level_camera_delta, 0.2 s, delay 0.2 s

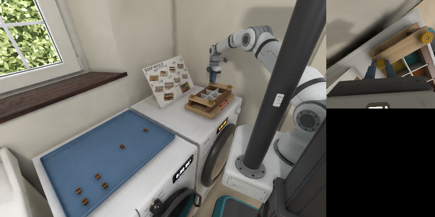R 341 464 1059, 0 100 -1, 34 -1 -94, 26. Base. Camera 1424, -4 54 84, 100 7 0

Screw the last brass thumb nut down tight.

R500499500500590499474 B500500500
